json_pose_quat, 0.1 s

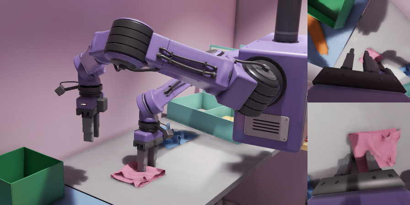R 441 30 16, 1 6 -100, 16 99 6, 44. L 537 200 162, 0 0 -100, 21 -98 0, 29. Base. Camera -162 1193 625, 43 -86 -29, -89 -45 2
{"right": {"position": [0.441, 0.030, 0.016], "rotation": [0.002, 0.078, 0.996, 0.030], "gripper": 0.044}, "left": {"position": [0.537, 0.200, 0.162], "rotation": [0.001, -0.995, -0.104, 0.000], "gripper": 0.029}, "base": [0.000, 0.000, 0.000]}

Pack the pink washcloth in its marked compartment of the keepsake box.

{"right": {"position": [0.441, 0.030, 0.012]}, "left": {"position": [0.537, 0.201, 0.161]}}
